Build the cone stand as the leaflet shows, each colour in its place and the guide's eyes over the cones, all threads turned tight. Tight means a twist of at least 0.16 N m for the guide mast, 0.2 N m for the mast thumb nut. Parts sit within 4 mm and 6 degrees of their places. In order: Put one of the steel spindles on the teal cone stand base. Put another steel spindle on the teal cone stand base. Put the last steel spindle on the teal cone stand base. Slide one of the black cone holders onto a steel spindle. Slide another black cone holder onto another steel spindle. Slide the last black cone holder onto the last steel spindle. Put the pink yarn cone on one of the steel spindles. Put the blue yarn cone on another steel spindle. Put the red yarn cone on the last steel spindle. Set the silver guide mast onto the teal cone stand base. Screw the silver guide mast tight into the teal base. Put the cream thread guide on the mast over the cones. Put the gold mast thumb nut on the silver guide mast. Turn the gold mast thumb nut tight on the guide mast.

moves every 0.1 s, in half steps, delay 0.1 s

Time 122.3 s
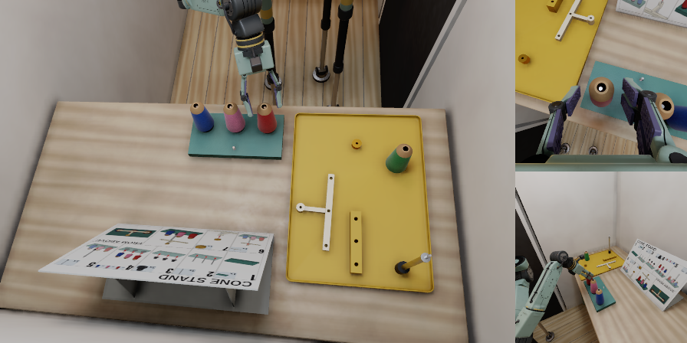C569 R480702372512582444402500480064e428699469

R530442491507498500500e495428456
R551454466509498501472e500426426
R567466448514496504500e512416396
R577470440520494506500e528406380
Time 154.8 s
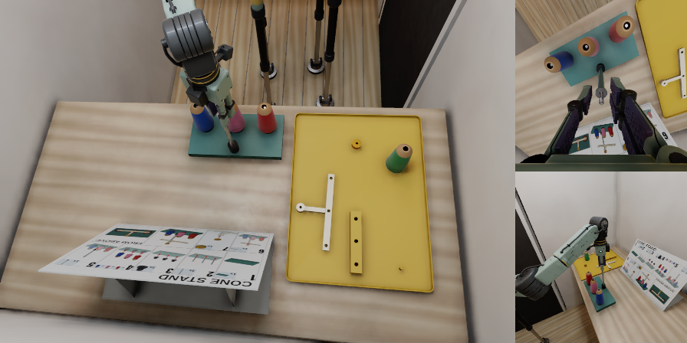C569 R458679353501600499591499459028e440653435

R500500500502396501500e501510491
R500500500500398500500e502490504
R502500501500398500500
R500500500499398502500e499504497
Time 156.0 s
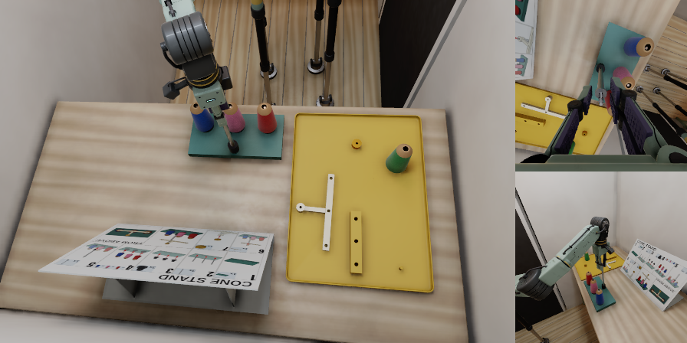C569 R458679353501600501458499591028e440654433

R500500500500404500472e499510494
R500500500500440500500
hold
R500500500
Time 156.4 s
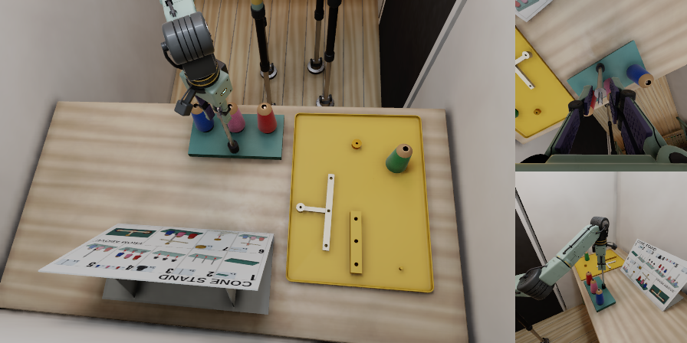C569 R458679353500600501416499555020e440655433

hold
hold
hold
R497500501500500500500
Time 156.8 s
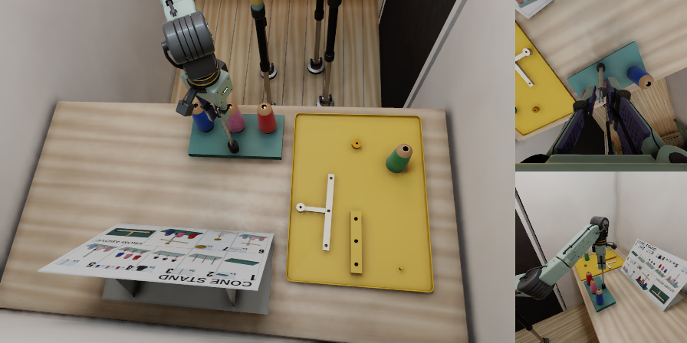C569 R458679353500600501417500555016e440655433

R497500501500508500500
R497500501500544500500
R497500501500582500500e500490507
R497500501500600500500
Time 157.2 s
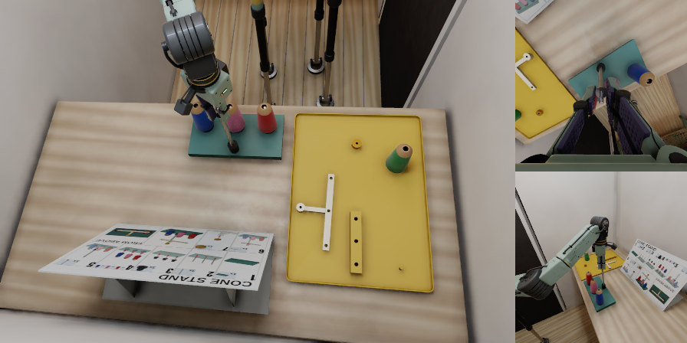C569 R458679353500600501424500566016e440655433

R497500501500602500500e501484510
R497500501500604500500
R497500501500606500500e501486510
R499500502502604501500
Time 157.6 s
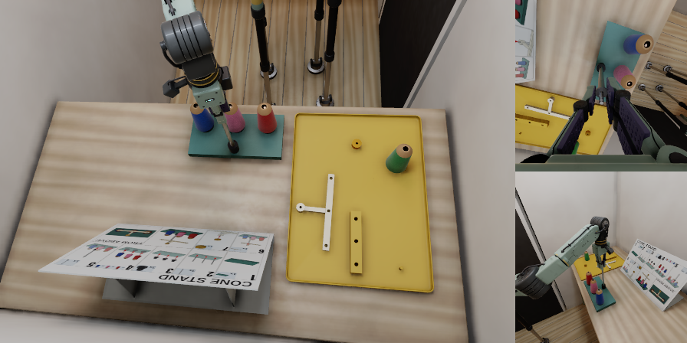C569 R458679353501600500490500600016e440652434

R499500502502606501500e504480512
R499500502502604501500
R499500502500602500500e505480510
R499500502500604500500
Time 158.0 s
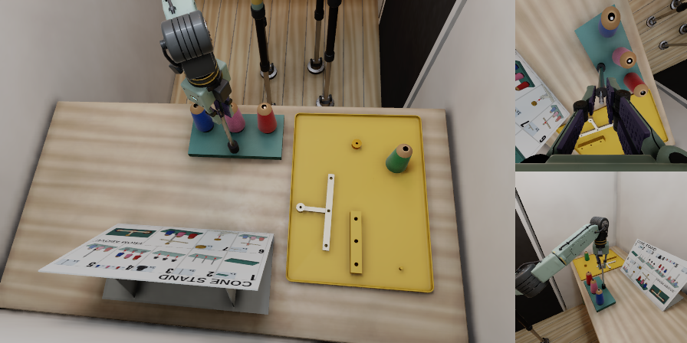C569 R458679352501600499563500578016e441649436

R499500502502604501500e508478510
R499500502502604501500
R499500502500604500500e501496503
R499500502500602500500
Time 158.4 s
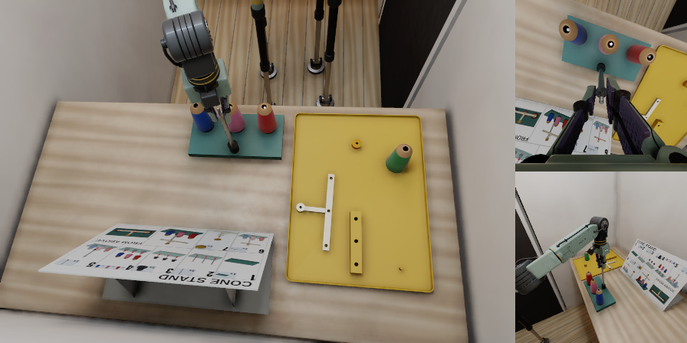C569 R458679352500600499600500502016e442645438

R499500502500604500500e500500500
R501500503500604500500
R502500501500604500500
R500500500500604500500e498504496
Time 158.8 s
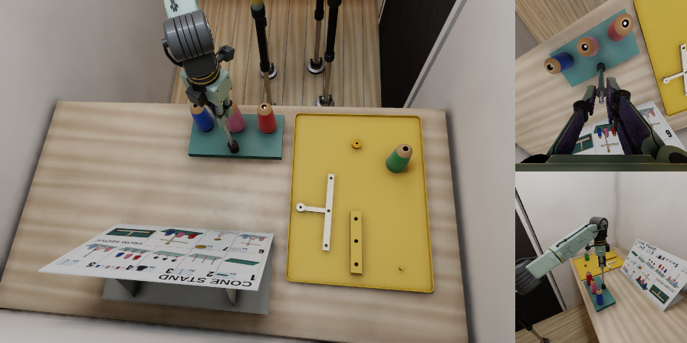C569 R458679353500600499572499431016e443643439

R500500500501602498500
R500500500501604498500
R500500500500602500500e501504498
R500500500500604500500
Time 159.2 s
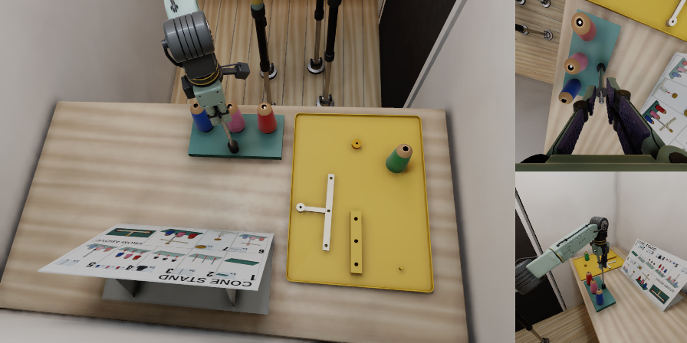C569 R458679353500600500513500401016e443644438

R500500500500602500500
R500500500499604502500e510478507
R500500500500598500500
R497500501500560500500
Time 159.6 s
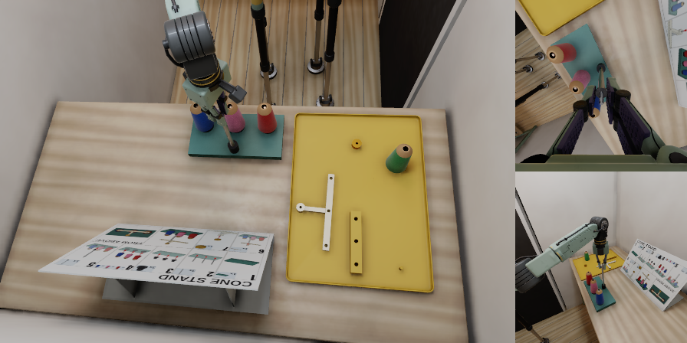C569 R458679353499600500433499426016e444642439

R498500499500522500500
hold
hold
R499500502500502500516
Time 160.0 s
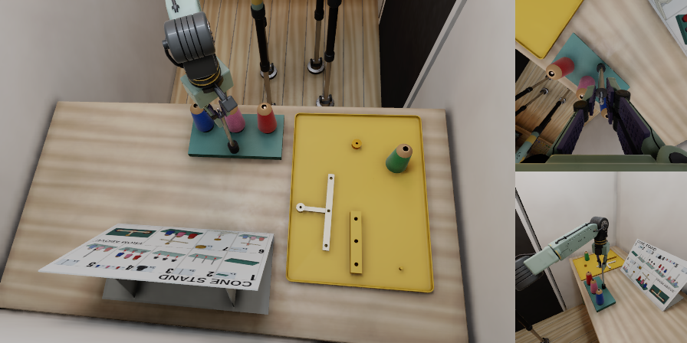C569 R458679353499600500421500439016e444641439

hold
hold
hold
R501500498
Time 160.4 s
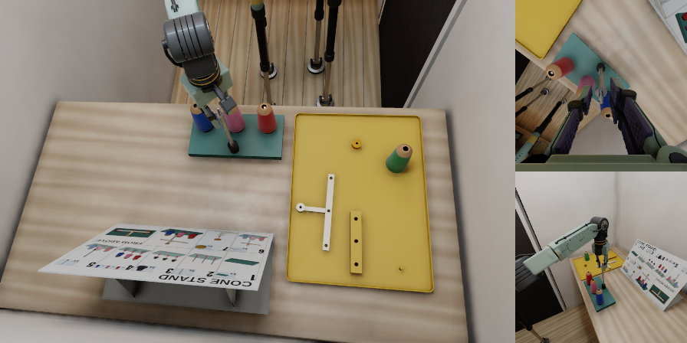C569 R457679353499600500421500439031e444641439

hold
hold
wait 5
R501482498
R501462498500498500500
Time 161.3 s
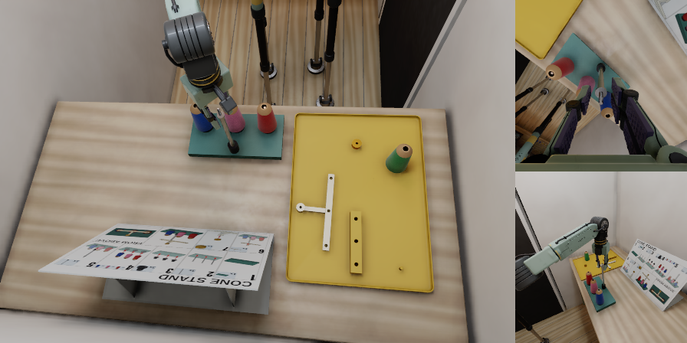C569 R458679353499600501421500439032e445641438

R504444498500492500500e523478491
R505438496500484500500
R506456494500480500500
R509482489500476500508
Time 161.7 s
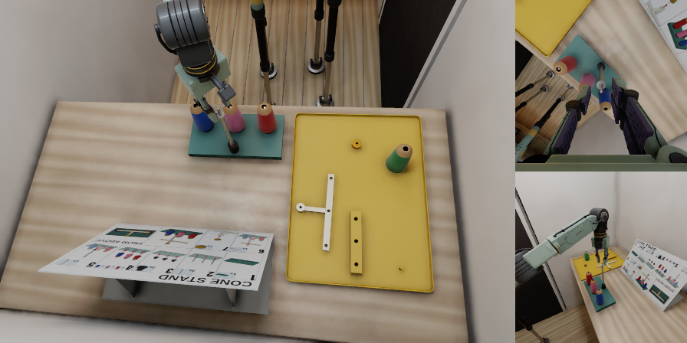C569 R459667352500600500426500433032e449637436

R519506481500472500500
R526520474499466502500
R526524474499452502500
R521522478500438500500e507516478
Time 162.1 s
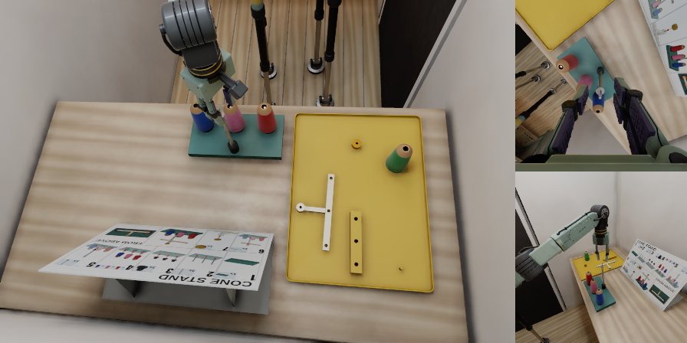C569 R462668348499600500441500420040e451639432

R519522481500432500500e506516480
R520522480500430500500e504520479
R521524478500430500500e505520477
R523526479500430500500e506520476
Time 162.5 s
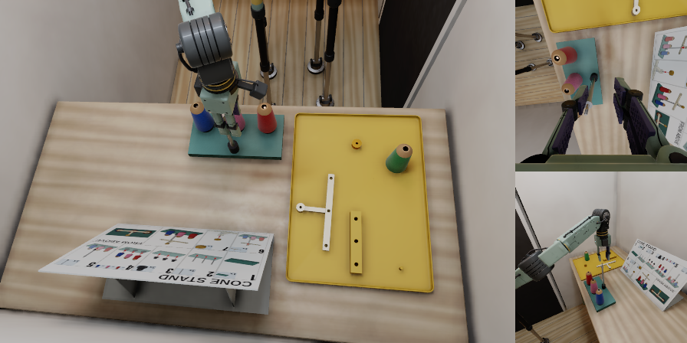C569 R467673344499600500486500401040e452643427

R524528477500430500500e507522478
R525528476500430500500e510520478
R525530476500430500500e511522476
R525532476500430500500e511524476
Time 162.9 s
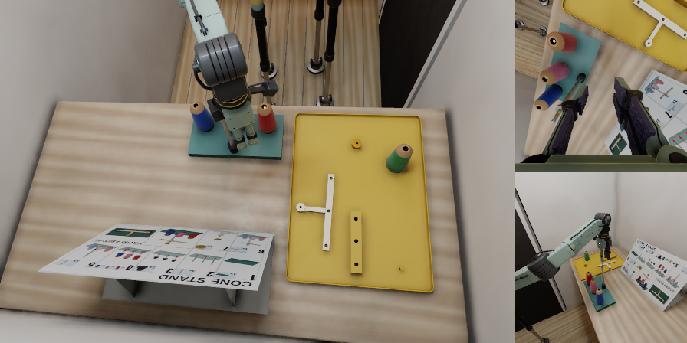C569 R472679339500600500539500408040e454648422

R526532474500430500500e514524475
R527532472500430500500e516522475
R527532472500432500500e517524478
R529532474500430500500e519522479
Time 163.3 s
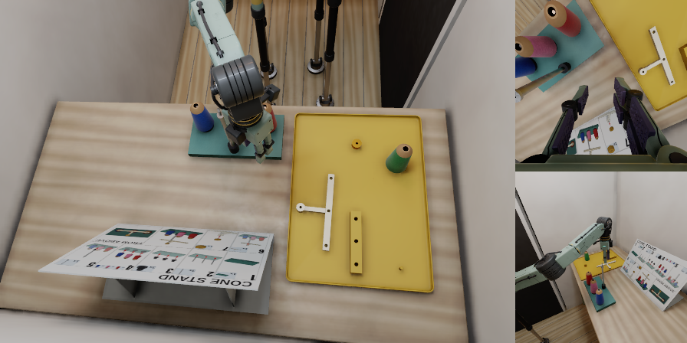C569 R479687332500600500584500445040e458654415

R529534474500430500500e519524479
R526532474499430502500e519520479
R525532476499432502500e519520479
R525530476500430500500e521518483
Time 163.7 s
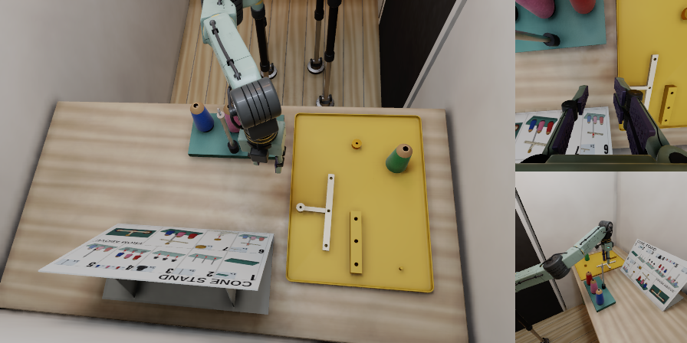C569 R484693327500600500599500489040e462658411

R525530476500430500500
R522526476500432500500
R521526478498430499500
R522526481498430499500
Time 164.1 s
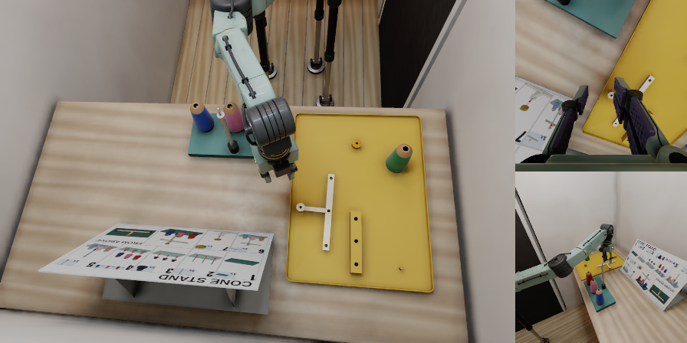C569 R490700321500600500588500547040e468663405

R519522481500430500500e522508488
R518520483500430500500
R518520483500430500500
R518524483500434500500
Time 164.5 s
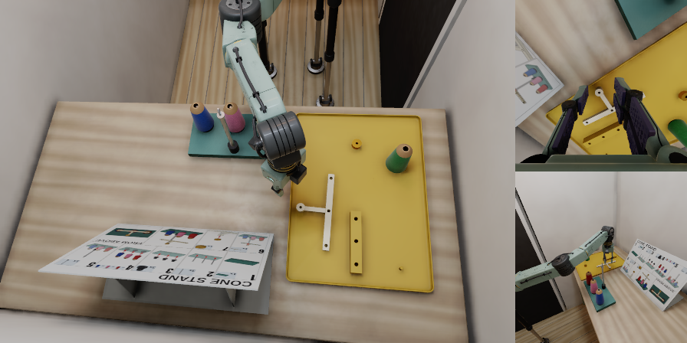C569 R494705318500600500558500581040e472665403

R525530476499450502500
R531534470499466502500
R530532472500474500500
R521526478500480500500
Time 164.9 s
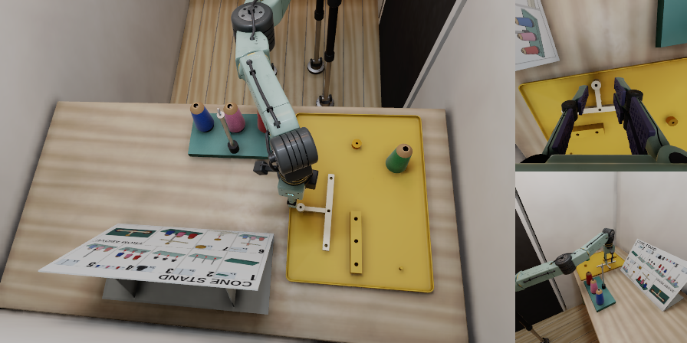C569 R500712312500600500520500598040e482670398

R510514488497488501500
hold
hold
R500500500
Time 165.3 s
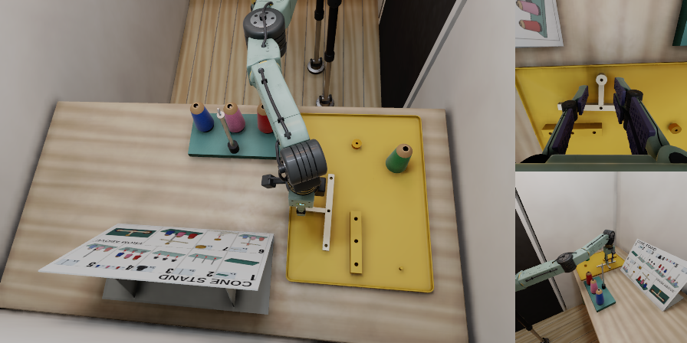C569 R502715310500600500512500599040e484671397

R500504500
R499516502503502499500
R499532502
R500546500500502500500e484516502
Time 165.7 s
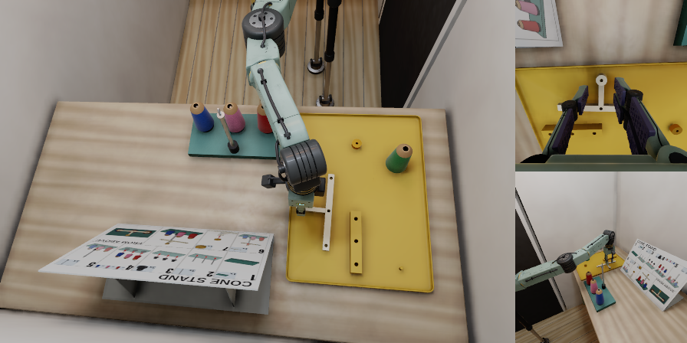C569 R502716310500600500513500599040e484672397

R500554500
R500546500
R500532500
R500516500
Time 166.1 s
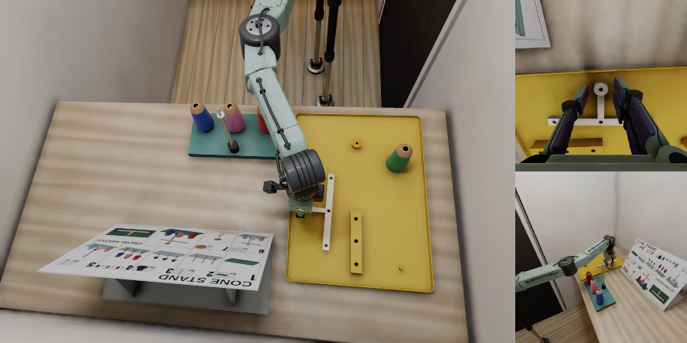C569 R502726310500600500514500599040e481676397

hold
hold
R500498500500500500460
hold
R500500500
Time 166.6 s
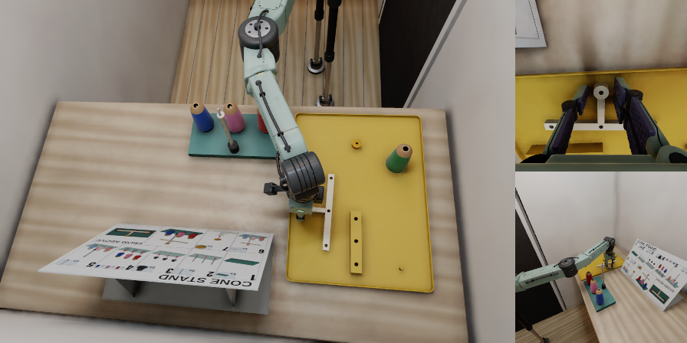C569 R502728310500600500514500599038e480677397

hold
hold
hold
hold
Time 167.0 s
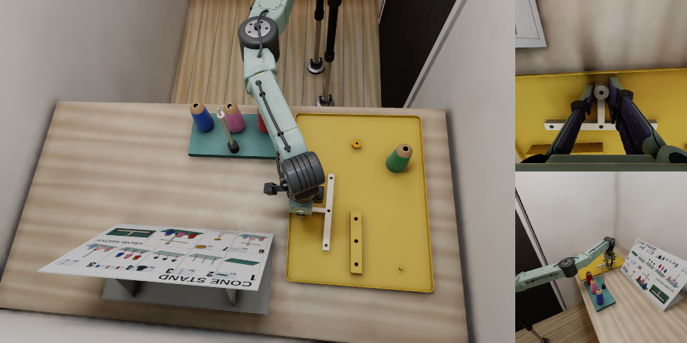C569 R502728310500600500514500599021e480677397

hold
hold
hold
R499482502
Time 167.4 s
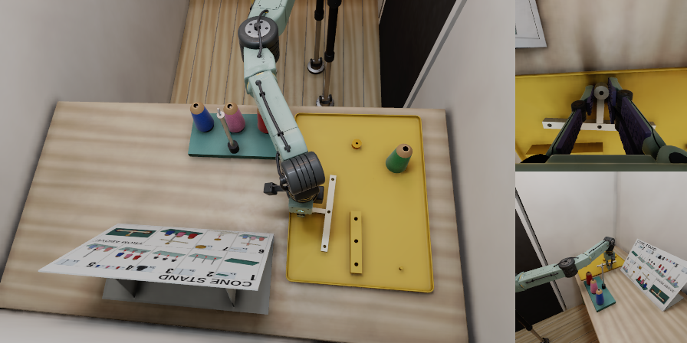C569 R502728310500600500514500599020e480677397

R498464503500498500500
R492450509500490500500
R485442516500480500500
R473430530500468500500
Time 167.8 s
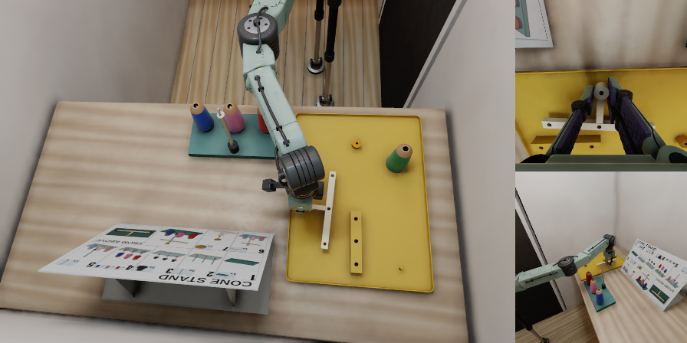C569 R501722311500600500511500599020e480674398

R464420541501460498500e451456528
R458416547501458498500e450452532
R457416548503458499500
R460426548503460499500
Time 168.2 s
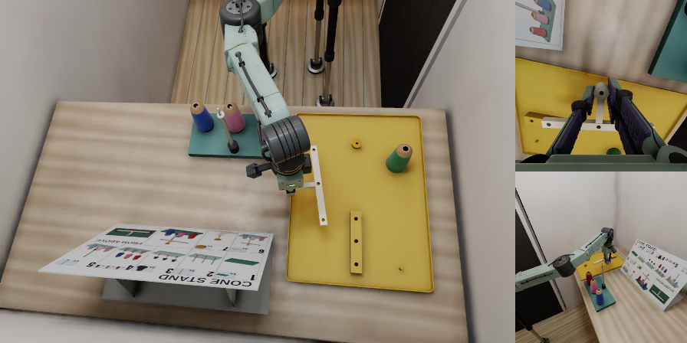C569 R493703320500600499479501598020e467664406

R461432546500460500500
R461438546500456500500
R461440546503452499500e469470533
R458440547503452499500e471468534
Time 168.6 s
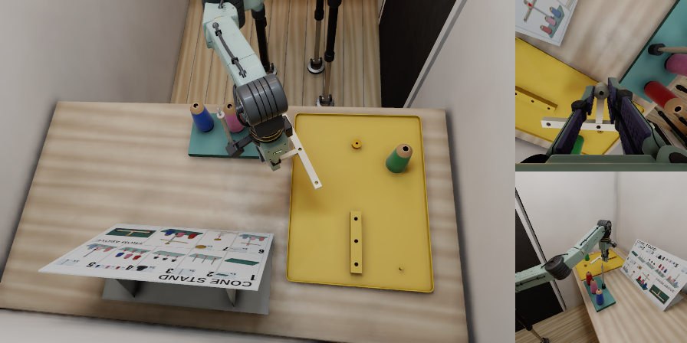C569 R484688331500600499449501586020e459657413

R456438550502452501500e469472537
R454440553500452500500e468476539
R452442555501452498500e470472543
R457450548503452499500e477466542
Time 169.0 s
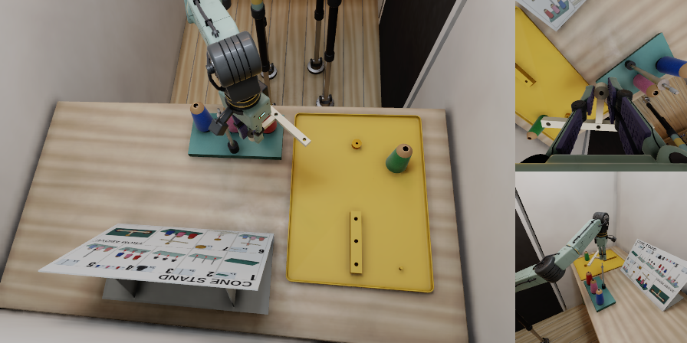C569 R474675342500600499421500561020e452651422

R463458543502452501500e484464540
R467468536502454501500e486472536
R469476533501458498500e485480533
R465484539501466498500e477486540
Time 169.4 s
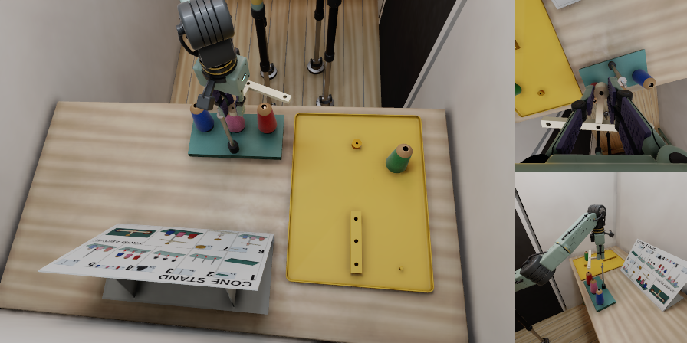C569 R466666351500600500405500530020e448645431

R461492546500472500500e468492546
R470506535500478500500e470502535
R483520520503482499500
R494516506503490499500
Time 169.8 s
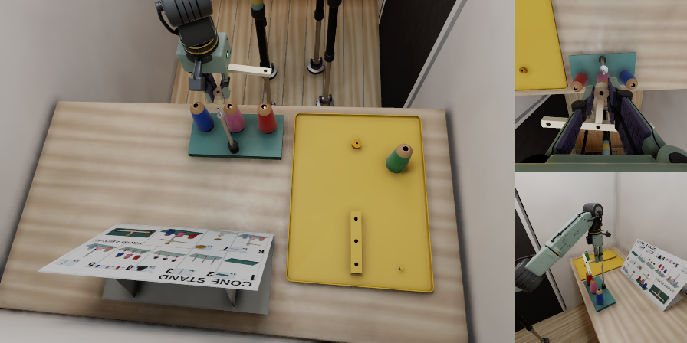C569 R459665359500600499401500512020e442644438

hold
hold
R500500500
hold
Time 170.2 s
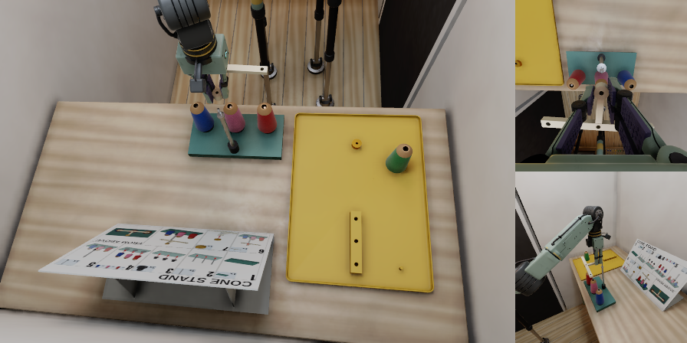C569 R458667359500600501400500507020e441646438

hold
R498500499
hold
R500502500
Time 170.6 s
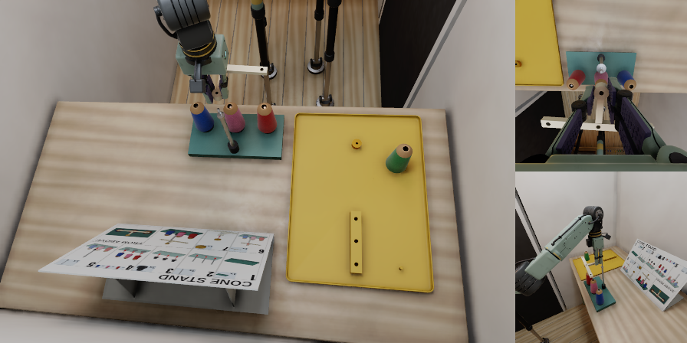C569 R458667359500600501400500507020e441646438

hold
hold
R498498489500496500500
R498498477500492500500
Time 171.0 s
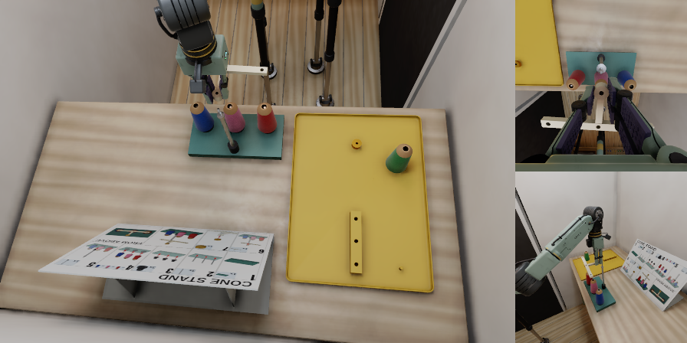C569 R458668359500600501400500507020e441646438

R500500471498490499500
R500502474497490501500
R498504484
R499508494
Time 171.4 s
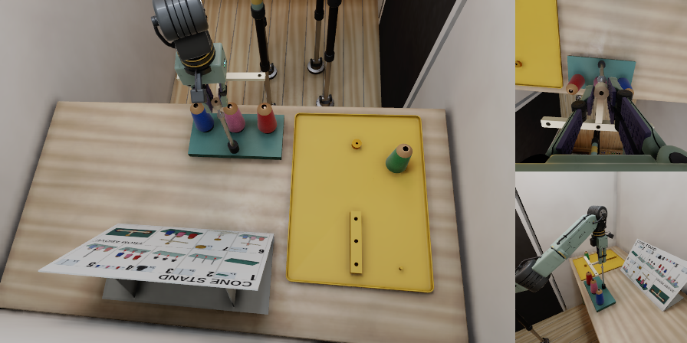C569 R458668353500600500400500500020e444647434

R500510500
R500512500
R500514500
R500514500e497502505
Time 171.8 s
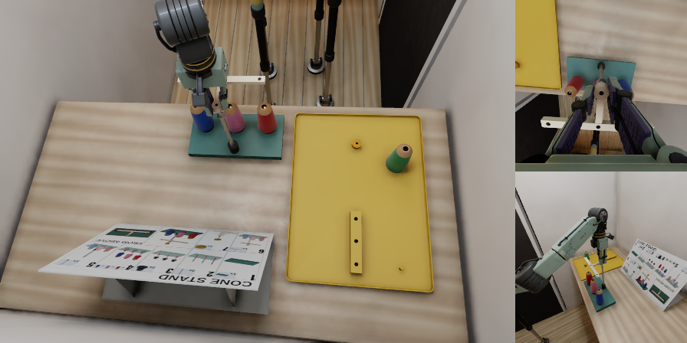C569 R458670353500600499400500500020e443648433

R499510497e499498502
R500506496
R502504501
R500504507
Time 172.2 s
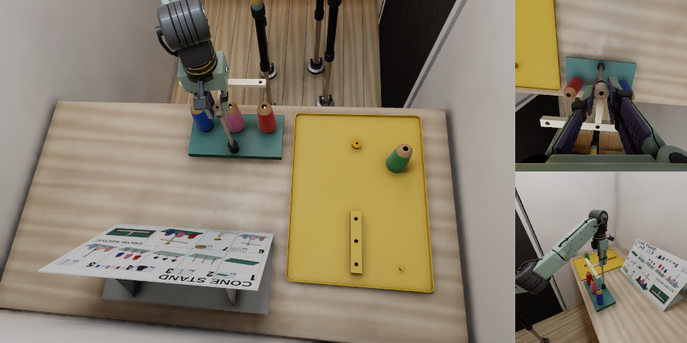C569 R458672353500600499400500500020e442649434

R497502505
R496500500
R501502498
R506504499
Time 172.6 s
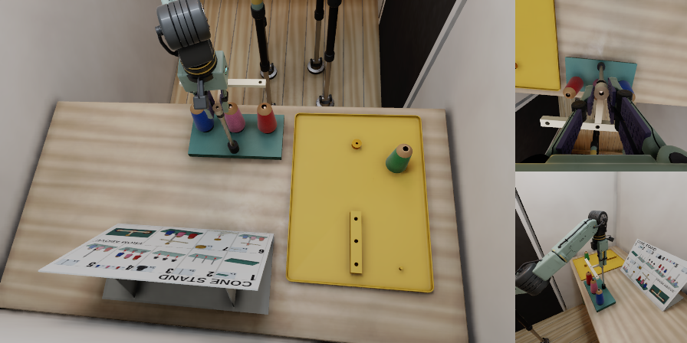C569 R458672353500600499400500500020e442649435

R503508499
R498512499
R498514499
R500514500
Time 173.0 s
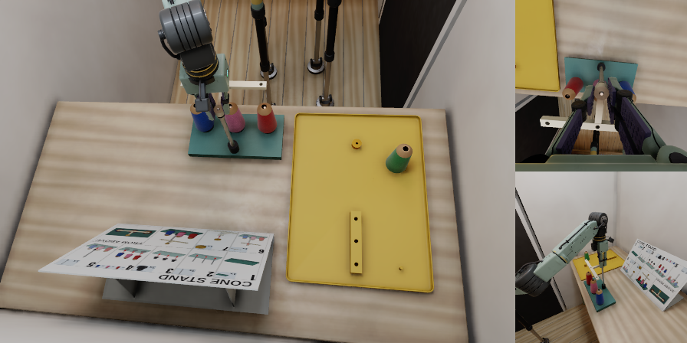C569 R458675353500600499400500500020e441650434

R500508500
R500502500
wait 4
R500498500
hold
hold
hold
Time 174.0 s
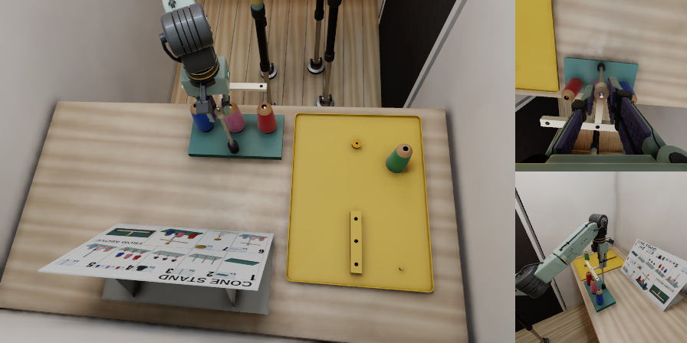C569 R458676353500600499400500500020e441651435

R500500500500500500520
hold
hold
hold
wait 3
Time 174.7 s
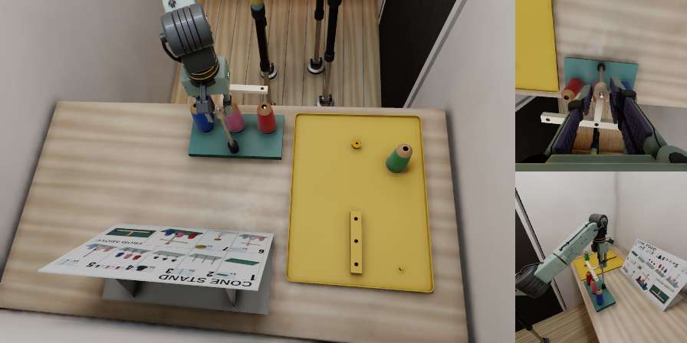C569 R458676353500600499400500500035e441651435

hold
hold
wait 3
R500500500500500500460
hold
